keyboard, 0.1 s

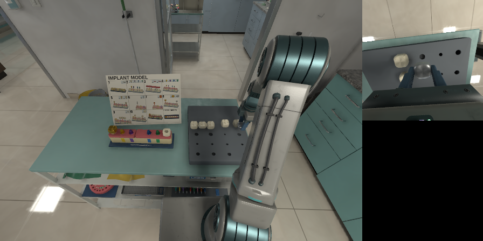R 317 609 512, -1 100 0, -5 0 -100, 41. Base. Camera 737, 0 75 66, 100 0 0

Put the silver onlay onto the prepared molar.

> a22 r6 s1 x10
